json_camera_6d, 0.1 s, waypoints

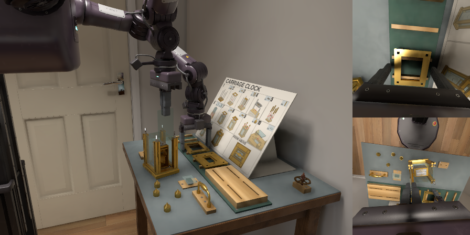R -32 -18 755, 0 96 28, -52 -24 82, 2. L 75 108 990, 0 96 28, 95 -9 31, 98. Base. Camera 411, 0 -96 -28
{"right": {"position": [-0.032, -0.018, 0.755], "rotation": [-0.855, 0.151, -0.497, -0.519, -0.242, 0.820], "gripper": 0.002}, "left": {"position": [0.075, 0.108, 0.990], "rotation": [-0.324, -0.260, 0.910, 0.946, -0.094, 0.310], "gripper": 0.098}, "base": [0.000, 0.000, 0.000]}

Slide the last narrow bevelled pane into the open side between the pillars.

{"right": {"position": [-0.032, -0.019, 0.755], "rotation": [-0.855, 0.151, -0.497, -0.519, -0.241, 0.820], "gripper": 0.000}, "left": {"position": [0.075, 0.108, 0.990], "rotation": [-0.328, -0.263, 0.907, 0.945, -0.096, 0.314], "gripper": 0.098}, "base": [0.000, 0.000, 0.000]}
